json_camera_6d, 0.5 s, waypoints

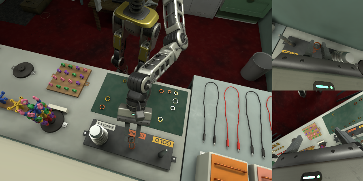R -188 -331 586, -1 48 88, 86 45 -24, 110. L -17 173 565, -13 95 29, -99 -15 7, 25. Base. Camera 759, 1 -48 -88
{"right": {"position": [-0.188, -0.331, 0.586], "rotation": [0.510, -0.753, 0.416, 0.860, 0.453, -0.235], "gripper": 0.110}, "left": {"position": [-0.017, 0.173, 0.565], "rotation": [-0.107, 0.276, -0.955, -0.986, -0.151, 0.067], "gripper": 0.025}, "base": [0.000, 0.000, 0.000]}

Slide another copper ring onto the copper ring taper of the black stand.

{"right": {"position": [-0.188, -0.330, 0.586], "rotation": [0.510, -0.753, 0.415, 0.860, 0.452, -0.235], "gripper": 0.110}, "left": {"position": [-0.016, 0.202, 0.618], "rotation": [-0.107, 0.276, -0.955, -0.987, -0.148, 0.067], "gripper": 0.000}, "base": [0.000, 0.000, 0.000]}
